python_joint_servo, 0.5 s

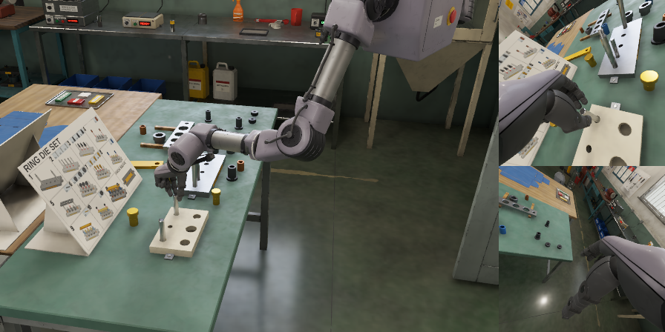R joints -13 69 127 43 -62 40, 449 -425 377, 0 0 -100, 100 0 0, 96, tips 15 -12 123, 26 105 124, 5 106 125, -16 106 122, -40 102 103. L joints -3 31 83 48 -46 -26, 443 453 94, 0 -1 -100, -96 26 -1, 22, tips 15 -29 125, 22 -66 126, 5 -65 126, -11 -40 66, -27 -38 59. Torso joints 673. Base. Camera -495 1273 869, 55 -68 -48, -77 -63 2
right.servo_j([-0.219, 1.202, 2.223, 0.751, -1.090, 0.692])
right.gripper.move(0.096)
right.move_thumb(0.015, -0.012, 0.123)
right.move_index(0.026, 0.105, 0.124)
right.move_middle(0.005, 0.106, 0.125)
right.move_ring(-0.016, 0.106, 0.122)
right.move_little(-0.040, 0.102, 0.103)
left.servo_j([-0.061, 0.549, 1.453, 0.838, -0.807, -0.459])
left.gripper.move(0.022)
left.move_thumb(0.015, -0.029, 0.125)
left.move_index(0.022, -0.066, 0.126)
left.move_middle(0.005, -0.065, 0.126)
left.move_ring(-0.011, -0.040, 0.066)
left.move_little(-0.027, -0.038, 0.059)
torso.move(0.673)
base.move(0.000, 0.000, 0.000)

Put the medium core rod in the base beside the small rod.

right.servo_j([-0.220, 1.203, 2.222, 0.752, -1.088, 0.693])
left.servo_j([-0.051, 0.537, 1.425, 0.839, -0.795, -0.484])
left.gripper.move(0.000)
left.move_thumb(0.015, -0.038, 0.125)
left.move_index(0.021, -0.055, 0.126)
left.move_middle(0.005, -0.054, 0.126)
left.move_ring(-0.012, -0.041, 0.066)
